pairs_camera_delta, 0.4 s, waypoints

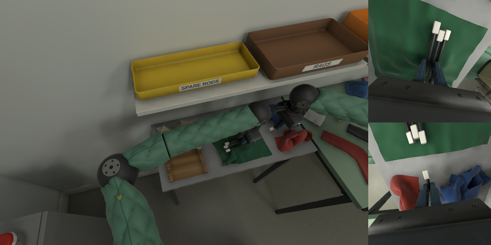R 434 16 797, 3 53 85, -34 -80 50, 7. L 264 77 788, 2 52 85, 33 80 -50, 19. Base. Camera 748, -3 -52 -85

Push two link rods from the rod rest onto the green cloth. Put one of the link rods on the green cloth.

R: position x=-1 y=+0 z=+1 rotation rx=-0.3 ry=-0.7 rz=-0.1 grip=-2 | L: position x=+0 y=+2 z=+2 rotation rx=+0.0 ry=-0.3 rz=-0.4 grip=-2 | base forward=+0 left=+0 turn_left=+0.0
